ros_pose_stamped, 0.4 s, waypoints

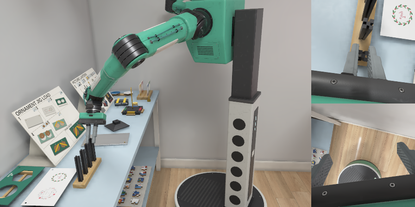R 229 -546 466, 30 -20 -93, -66 -75 -6, 110. L 359 666 121, -23 49 -84, 90 43 1, 15. Base. Camera -455 1359 637, 52 -78 -33, -84 -54 -5
right_pose: {position: {x: 0.2286, y: -0.5458, z: 0.4658}, orientation: {x: 0.918, y: -0.351, z: 0.179, w: 0.038}}
right_gripper: {position: 0.1100}
left_pose: {position: {x: 0.3593, y: 0.6658, z: 0.1211}, orientation: {x: -0.509, y: -0.813, z: -0.153, w: 0.238}}
left_gripper: {position: 0.0151}
base: {forward: 0.0000, left: 0.0000, turn_left: 0.000}

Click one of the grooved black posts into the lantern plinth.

right_pose: {position: {x: 0.2285, y: -0.5459, z: 0.4657}, orientation: {x: 0.918, y: -0.351, z: 0.180, w: 0.038}}
left_pose: {position: {x: 0.3604, y: 0.6608, z: 0.1643}, orientation: {x: -0.513, y: -0.810, z: -0.154, w: 0.238}}
left_gripper: {position: 0.0000}
base: {forward: 0.0001, left: 0.0001, turn_left: 0.000}
